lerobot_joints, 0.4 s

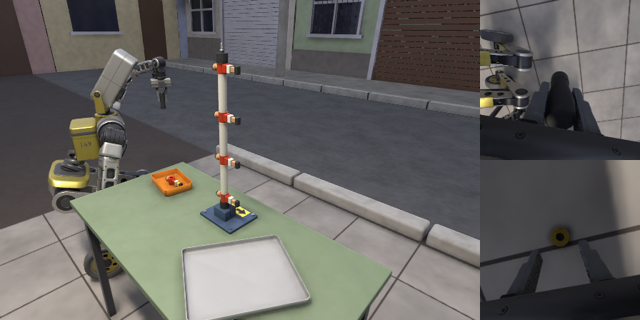R joints -21 24 -12 54 8 -28 -95, 115 -421 59, 7 -23 -97, -95 -31 0, 53. L joints 145 46 -109 100 -49 105 140, 356 213 836, 0 0 -100, 100 -5 0, 31. Torso joints 24. Base. Camera 46 -1545 1224, 39 83 -41, 91 -42 1
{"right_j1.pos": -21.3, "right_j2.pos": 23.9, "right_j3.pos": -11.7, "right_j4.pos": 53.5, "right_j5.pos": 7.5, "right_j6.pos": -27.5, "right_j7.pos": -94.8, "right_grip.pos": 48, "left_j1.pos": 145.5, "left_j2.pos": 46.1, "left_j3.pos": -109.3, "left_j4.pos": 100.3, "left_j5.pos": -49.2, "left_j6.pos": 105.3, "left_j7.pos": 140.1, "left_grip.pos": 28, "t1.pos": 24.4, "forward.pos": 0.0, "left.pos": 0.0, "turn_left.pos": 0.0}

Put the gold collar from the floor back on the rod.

{"right_j1.pos": -16.8, "right_j2.pos": 23.0, "right_j3.pos": -13.3, "right_j4.pos": 45.1, "right_j5.pos": 8.7, "right_j6.pos": -23.4, "right_j7.pos": -96.3, "right_grip.pos": 42, "left_j1.pos": 145.5, "left_j2.pos": 46.1, "left_j3.pos": -109.3, "left_j4.pos": 100.2, "left_j5.pos": -49.2, "left_j6.pos": 105.3, "left_j7.pos": 140.1, "left_grip.pos": 19, "t1.pos": 24.3, "forward.pos": -0.1, "left.pos": 0.0, "turn_left.pos": 0.0}
